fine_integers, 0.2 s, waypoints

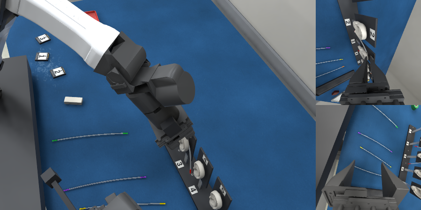R 262 -92 104, 12 47 -87, 93 24 26, 75. L 490 25 144, 52 -23 -82, 85 15 50, 8. Camera 275 -404 801, 22 60 -77, 96 -28 5
26206,-9171,10434,-16910,-23231,-6971,7500,48986,2548,14445,17296,18757,2560,800

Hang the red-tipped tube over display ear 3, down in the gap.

26198,-9161,10439,-16906,-23235,-6972,7500,47265,3349,14994,17260,18685,2538,1016
